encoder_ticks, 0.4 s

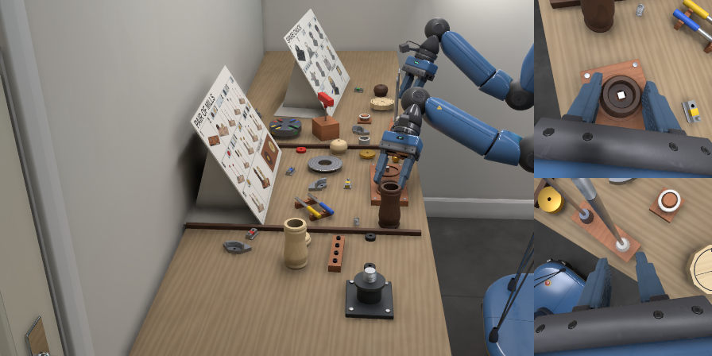R joints 14 13 116 28 -111 134, 533 -226 904, 34 37 -87, 73 -68 0, 34. L joints -11 13 101 -46 -103 -112, 545 284 865, 22 68 -70, 95 -30 0, 52. Torso joints 604. Base. Camera 462 1768 1614, 23 -86 -45, -97 -24 -4
2205,2199,3370,2367,782,3569,34,1920,2201,3197,1520,880,776,52,604,0,0,2048

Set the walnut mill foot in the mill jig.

2204,2199,3370,2367,782,3569,34,1919,2201,3195,1520,881,779,70,604,0,0,2048
